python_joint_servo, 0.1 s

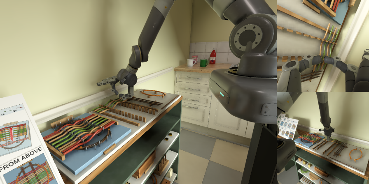R joints 50 39 23 119 24 -7 -51, 601 -260 108, 52 -11 -85, 85 -7 52, 6, tips 0 -16 158, 30 124 157, 0 14 160, -30 124 157. Torso joints 839. Base. Camera 309 518 390, 20 -93 -31, -98 -20 -4
arm.servo_j([0.876, 0.677, 0.407, 2.079, 0.425, -0.116, -0.891])
arm.gripper.move(0.006)
arm.move_thumb(0.000, -0.016, 0.158)
arm.move_index(0.030, 0.124, 0.157)
arm.move_middle(0.000, 0.014, 0.160)
arm.move_ring(-0.030, 0.124, 0.157)
torso.move(0.839)
base.move(0.000, 0.000, 0.000)

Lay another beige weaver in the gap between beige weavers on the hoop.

arm.servo_j([0.784, 0.699, 0.320, 2.087, 0.614, -0.287, -0.726])
arm.move_thumb(0.000, -0.015, 0.158)
arm.move_middle(0.000, 0.013, 0.160)
arm.move_ring(-0.030, 0.124, 0.158)
